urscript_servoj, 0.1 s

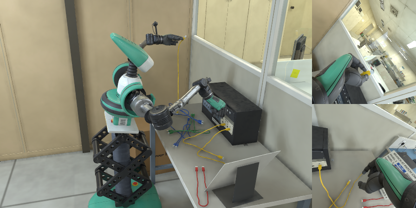R joints 142 83 -114 123 -110 85 -98, 488 -348 1048, 13 16 -98, 76 -65 -1, 14, tips 15 26 124, 15 68 126, 6 44 74, -10 40 66, -21 39 59. L joints 135 65 -67 134 -123 95 -22, 438 188 1374, 87 -48 -6, -48 -88 8, 0, tips 14 -37 124, 16 -60 125, 7 -45 63, -10 -43 56, -22 -42 50. Torso joints 211. Base. Camera -203 -1685 1776, 22 89 -41, 97 -24 0
servoj([2.4754, 1.4440, -1.9958, 2.1410, -1.9252, 1.4827, -1.7036]) # right
rq_move(217) # right
set_thumb([0.015, 0.026, 0.124]) # right
set_index([0.015, 0.068, 0.126]) # right
set_middle([0.006, 0.044, 0.074]) # right
set_ring([-0.010, 0.040, 0.066]) # right
set_little([-0.021, 0.039, 0.059]) # right
servoj([2.3503, 1.1364, -1.1633, 2.3316, -2.1407, 1.6502, -0.3916]) # left
rq_move(254) # left
set_thumb([0.014, -0.037, 0.124]) # left
set_index([0.016, -0.060, 0.125]) # left
set_middle([0.007, -0.045, 0.063]) # left
set_ring([-0.010, -0.043, 0.056]) # left
set_little([-0.022, -0.042, 0.050]) # left
set_torso([0.211])
set_base([0.000, 0.000, 0.0000])

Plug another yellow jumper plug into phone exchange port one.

rq_move(216) # right
set_thumb([0.015, 0.026, 0.125]) # right
set_index([0.015, 0.067, 0.126]) # right
set_middle([0.006, 0.043, 0.074]) # right
set_little([-0.021, 0.039, 0.060]) # right
servoj([2.3608, 1.1273, -1.1431, 2.3061, -2.1367, 1.6328, -0.4067]) # left
rq_move(255) # left
set_thumb([0.017, -0.058, 0.114]) # left
set_index([0.019, -0.038, 0.115]) # left
set_middle([0.006, -0.045, 0.063]) # left
set_ring([-0.010, -0.044, 0.056]) # left
set_base([0.000, 0.000, 0.0005])
